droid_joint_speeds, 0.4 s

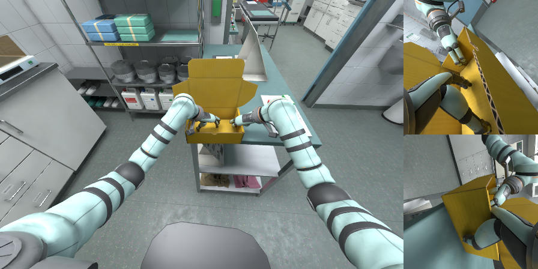R joints 45 24 -15 89 86 -90 -47, 580 -103 884, 50 5 -87, -9 100 1, 5, tips 10 31 103, 17 48 104, 3 49 104. L joints 48 13 -20 89 67 -94 -3, 562 33 873, 21 6 -98, -41 91 -3, 81, tips 12 8 102, 18 -83 106, 3 -89 106. Torso joints 226. Base. Camera 141 9 1345, 62 8 -78, 11 -99 -2

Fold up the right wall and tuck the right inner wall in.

[0.02, 0.10, -0.01, 0.23, 0.10, -0.12, 0.25, 0.84, -0.001, -0.025, 0.004, 0.000, 0.021, 0.003, 0.000, 0.016, 0.001, -0.01, 0.00, 0.00, 0.02, 0.00, -0.01, 0.01, 0.16, 0.000, 0.000, 0.000, 0.000, 0.000, 0.000, 0.000, 0.000, 0.000, 0.001, 0.000, 0.000, 0.000]
